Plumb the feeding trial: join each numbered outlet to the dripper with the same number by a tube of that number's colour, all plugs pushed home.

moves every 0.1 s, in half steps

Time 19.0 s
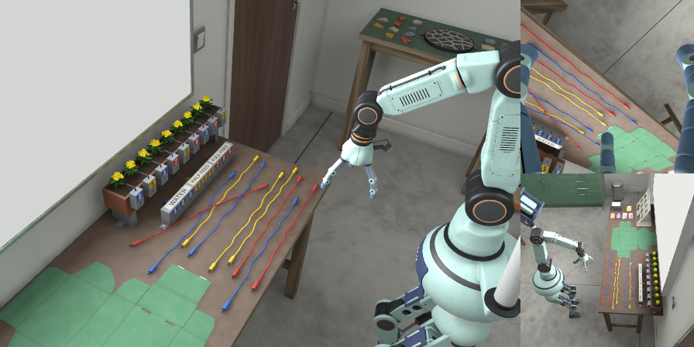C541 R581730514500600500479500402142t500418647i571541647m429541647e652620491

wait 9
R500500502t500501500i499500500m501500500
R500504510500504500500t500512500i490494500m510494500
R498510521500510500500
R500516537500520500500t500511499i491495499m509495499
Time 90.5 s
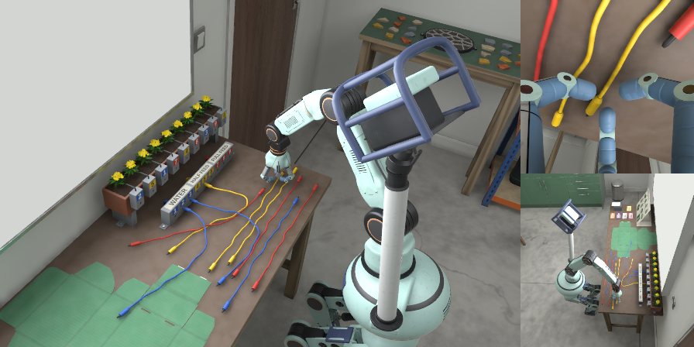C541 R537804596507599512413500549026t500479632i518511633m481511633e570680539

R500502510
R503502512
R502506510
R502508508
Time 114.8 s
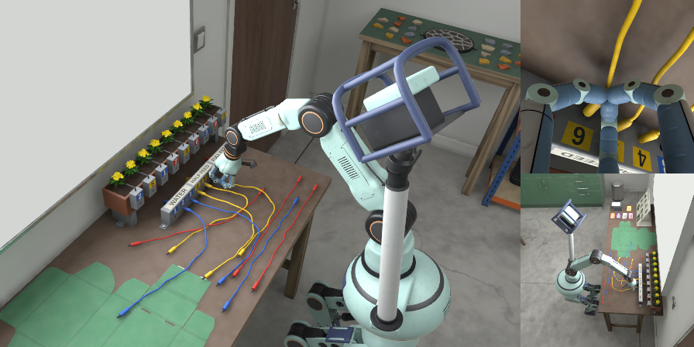C541 R485802582477597509462500408000t500491634i507504635m497505634e556689536

R487496507507500515500t500521481i474485471m523484472
R485498507507500513500t500524478i471483466m525483467
R485498507507500513500t500525475i470482461m527482462
R484498510507500515500t500527472i468481456m529481457
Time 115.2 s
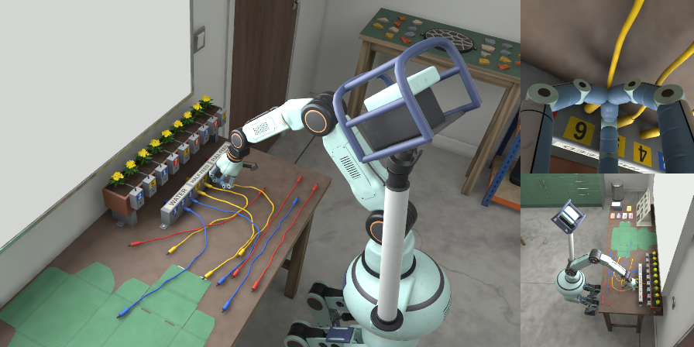C541 R484802583468594514462501408000t500492634i507504634m497505634e558687535

R482496510507500513500
Ri468481457
R485498507m529480458
hold
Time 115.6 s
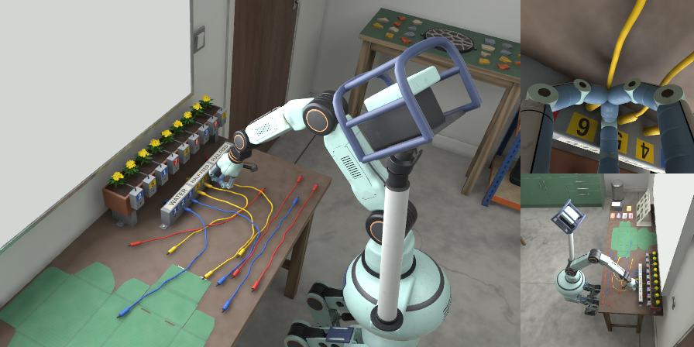C541 R483802584464592516462501408000t500492634i507504634m497505634e558686535

hold
R495500503t500526473i468481458m528481459
R502500500500500500500t500519481i475485470m521485471
R503500497t500502492i494496489m503496490
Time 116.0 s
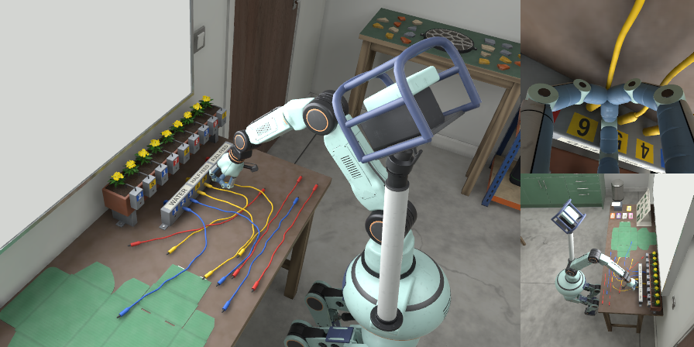C541 R484802584464592516461501408000t500492634i507504634m497505634e559686535

R502498498t500488498i510505497m487505498
R502496498t500486499i513507499m484506499
R507494496t500487502i513508502
R515486495t500495501i507504502m493504502
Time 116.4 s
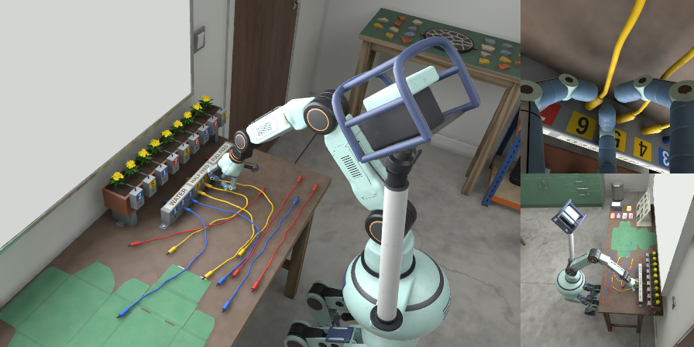C541 R485801583464592516462501408023t500479632i517509632m484509632e559685534

R523478493498504500500i502501501
R537468490498516498500t500501500
R550464487497528495500
R561464488496540493500
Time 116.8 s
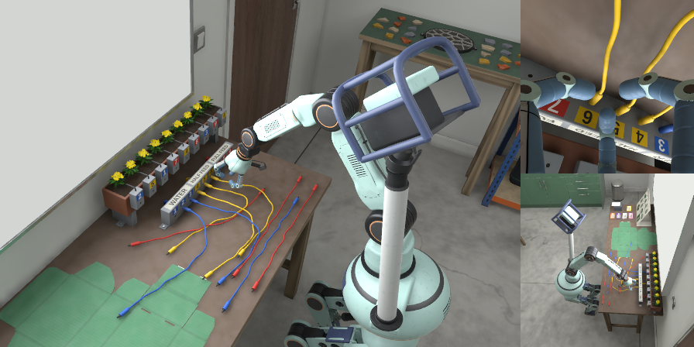C541 R492795581467592519451500413027t500478633i519510633m482511632e565678530

R571466495494552493500
R574472500494558493500
R577480503492560492500
R577486505492562492500
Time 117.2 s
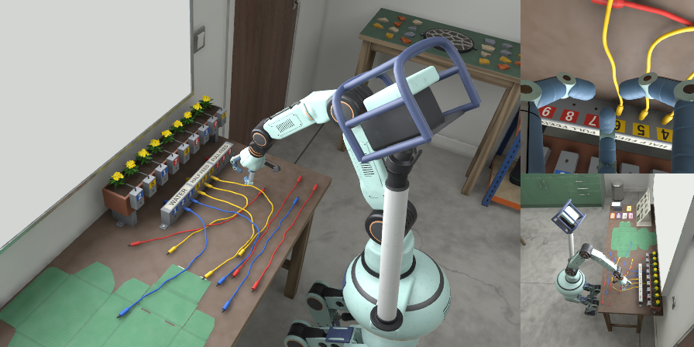C541 R509789581480595525421499439027t500478633i519510633m482511632e573672525

R578490509490562494500
R578494509491562496500
R578498511491562496500
R577504514489560496500
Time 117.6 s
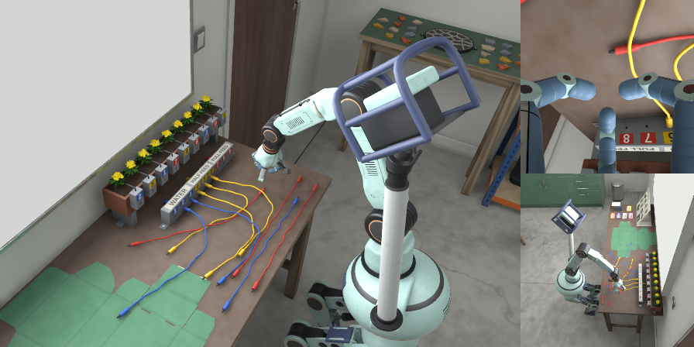C541 R526787583495597524402499482027t500478633i519510633m482511632e578669523

R575510516489560498500
R575518516490560500500
R575526516492556500500
R569536517492548500500
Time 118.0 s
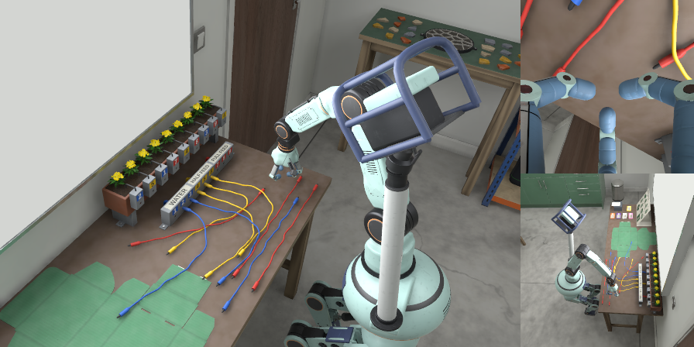C541 R543791586504599516404500527027t500478633i519510633m482511632e580669526

R561544517494538501500
R547546516498524500500
R533542511498512500500
R518532506
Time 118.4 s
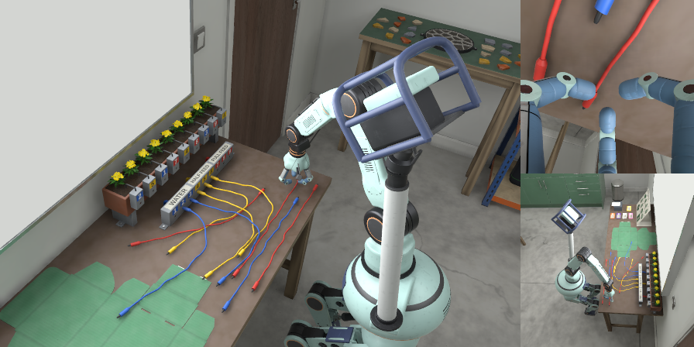C541 R554801589506599512411500546027t500478633i519510633m482511632e579672533

R507520505
R502508502
hold
R500500500
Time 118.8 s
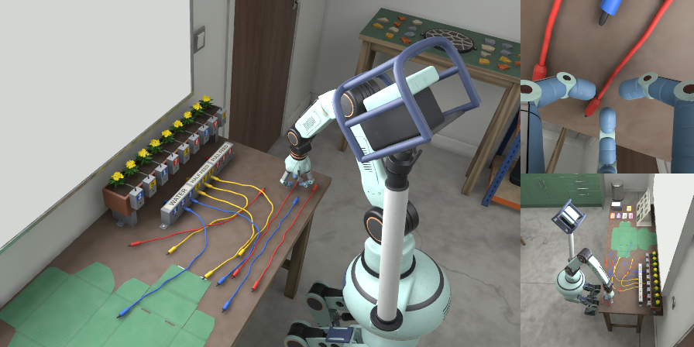C541 R555803590506599512411500546027t500478633i519510633m482511632e578673535

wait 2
R501502504500502500500
R502502510
R501504512500502500500
R500504510500502500500
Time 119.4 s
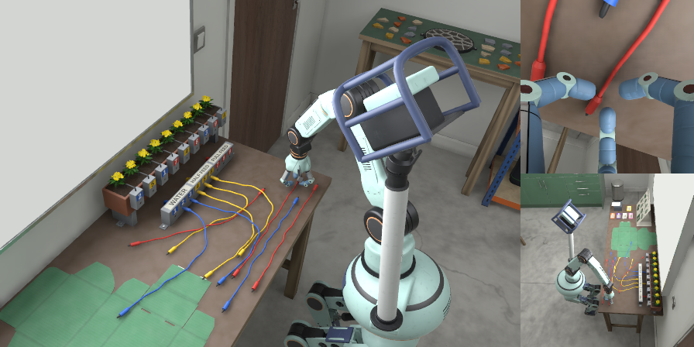C541 R555804591506599512412500547027t500478633i519510633m482511632e578674536

R500504510500504500500
R502502510
R502504510
R500508508502502500500
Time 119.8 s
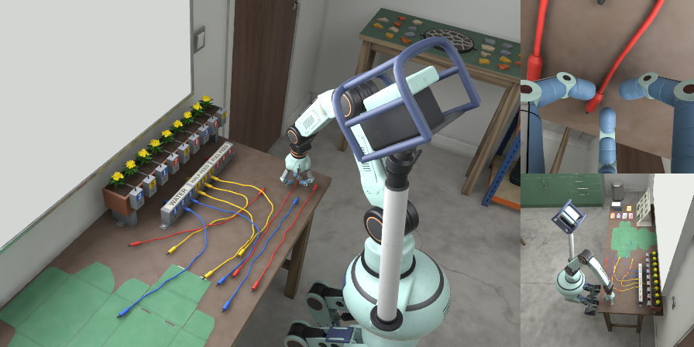C541 R556805594506599511412500548027t500478633i519510633m482511632e578675537

R499510506
R500510502
R500510500
R500508498
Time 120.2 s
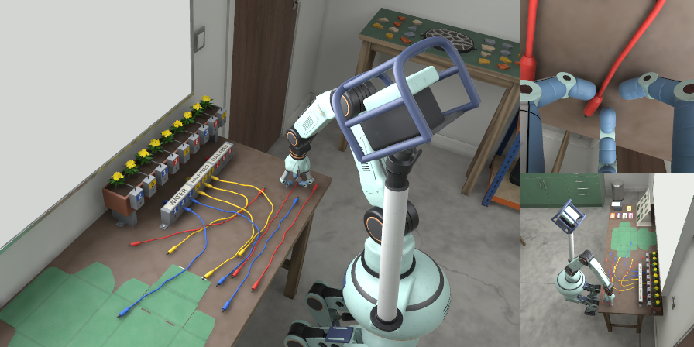C541 R556807594507599512413500549027t500478633i519510633m482511632e577676539

R500508500
R500508500
R500500500
hold
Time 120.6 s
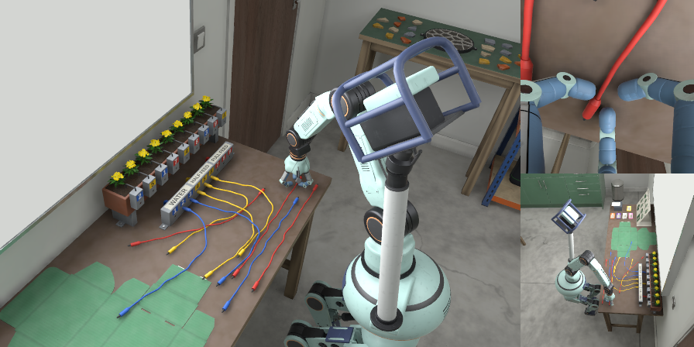C541 R555807594507599512413500549026t500478633i518510632m482511632e577676539

Ri500501501
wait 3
R502500498t500502500i498499501m502499500
R503502497t500505500i496498500m504497500
Ri496497500
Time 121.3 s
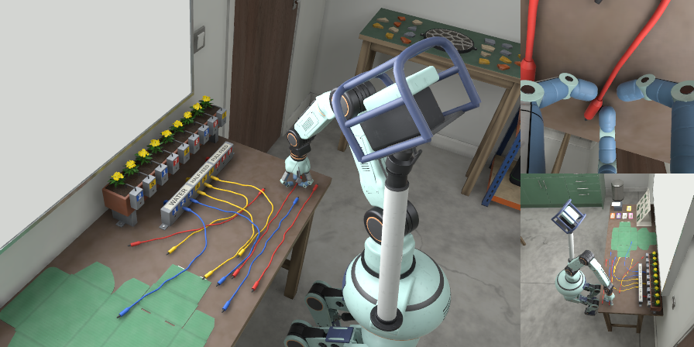C541 R556807594507599512413500549021t500481633i516510632m484509633e577676539

Rt500504500i496497500m504497500
R500500500t500504500i496497500m504498500
Rt500504500i496498500m504498500
Rt500504500i496498500m505498500
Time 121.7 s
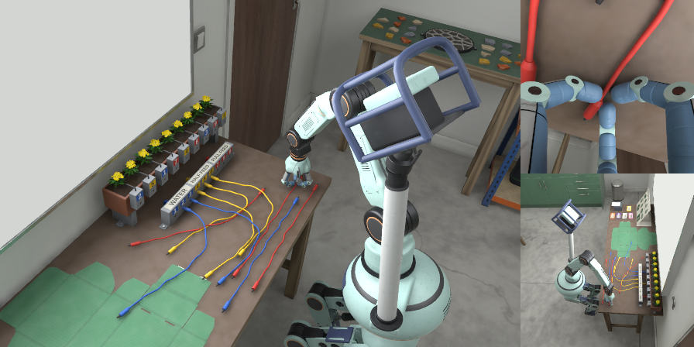C541 R556807594507599512413500549011t500486633i511507632m488507633e577676539

Rt500504500i496498500m504497500
Rt500505500i496498500m499500500
Rt500505500i496497500
Rt500500499i496497500
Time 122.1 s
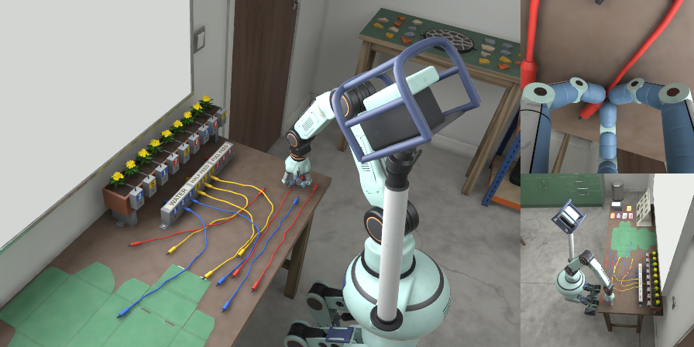C541 R556807594507599512413500549007t500489634i509506634m489507633e577676539

Ri495497499m499500500
Rt500507495i493495494m507495495
Rt500518488i482489481m520488483
R500498500t500525478i474485466m527484469
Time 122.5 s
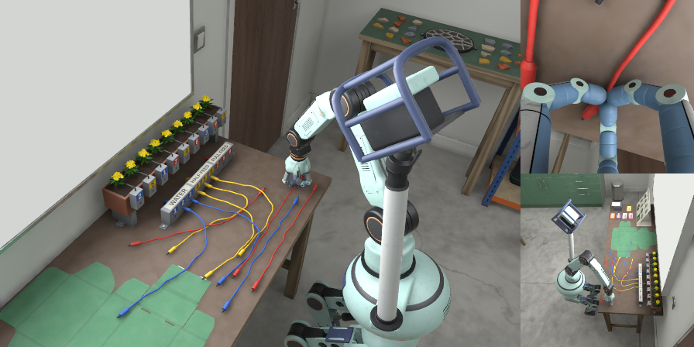C541 R556807594507599512413500549001t500490633i506505633m494505630e577676539

R500492500t500522481i476485471m521487477
R500482500t500518486i479486478m517488483
R500474500t500515490i483488484m514491488
R500470500t500514490i484489485m512491489
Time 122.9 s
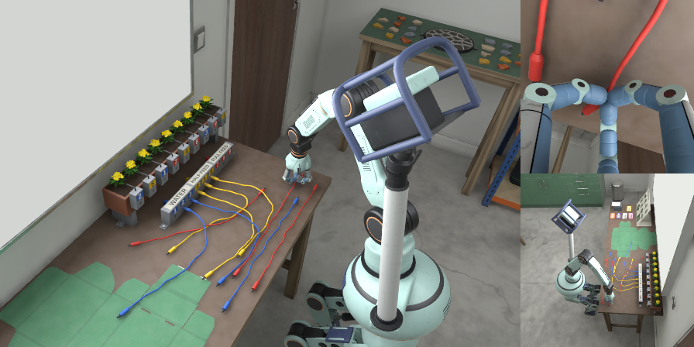C541 R556803594507599512413500549001t500491633i506505633m494505631e578674537

R500472500
R500482500m513491488
R500494500
hold
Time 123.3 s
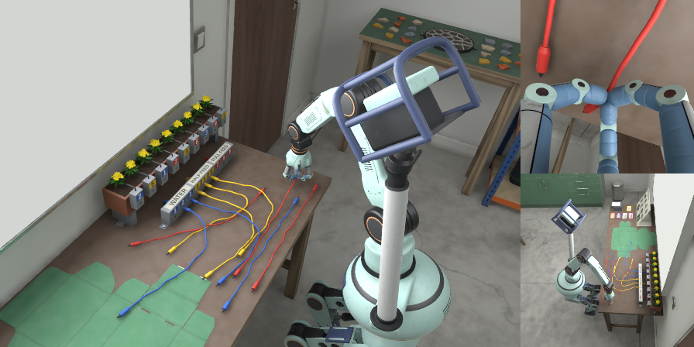C541 R556800594507599512413500549001t500491633i506506633m494505631e579673535

hold
Rt500515489
hold
hold
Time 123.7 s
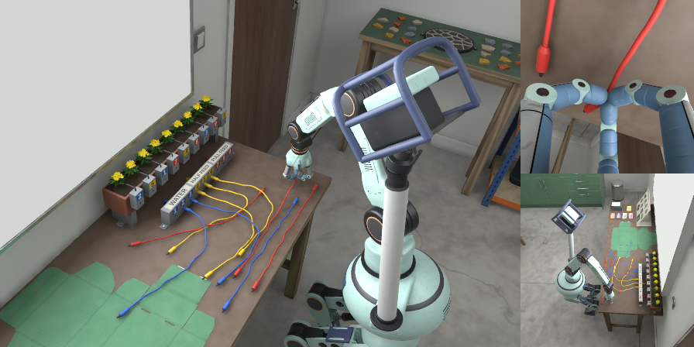C541 R556800594507599512413500549000t500491633i506506633m494505632e579673535

R497496505500496500500
R494490510500492500500i483488484
R485484514502482498500
R475478518502472498500
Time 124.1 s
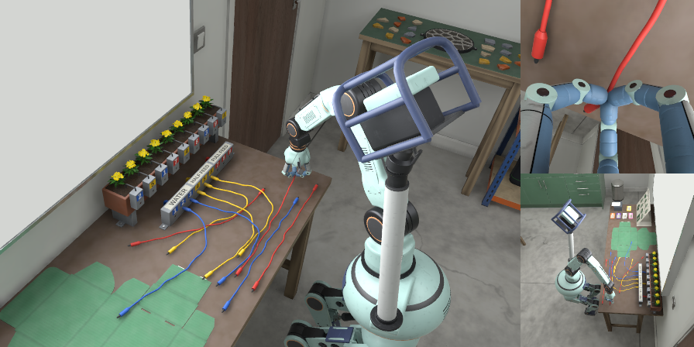C541 R553797596506599514408500540000t500491633i506506633m494505632e579673535

R463478518504460499500
R456480514506450499500
R451482509506444499500
R448488503506444501500
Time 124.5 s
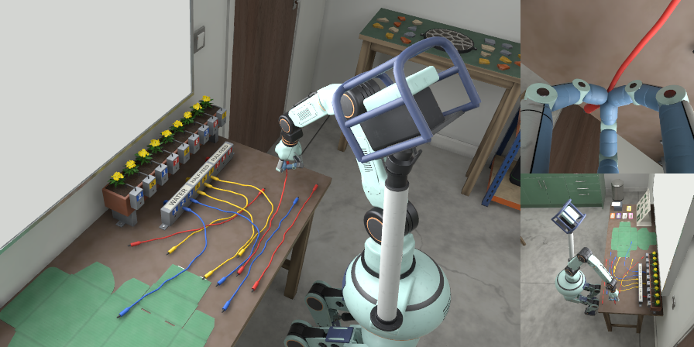C541 R543793599501598519400501503000t500491634i506506633m494505632e578672533

R446494498507444503500t500516487i481487481m515489484
R446496496505444503500t500515489i483488484m513490487
R445498494504444501500m514490486
R443500494507444503500m513491487
